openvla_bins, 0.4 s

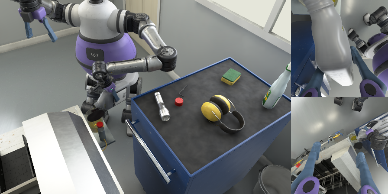R -432 -252 906, -1 69 72, 97 18 -16, 100. L -178 -7 1173, 16 55 82, -72 -51 47, 55. Camera 1746, 1 -69 -72

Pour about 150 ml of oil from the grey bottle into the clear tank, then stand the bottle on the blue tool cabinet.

128 128 128 128 128 128 255 128 128 128 128 128 128 118
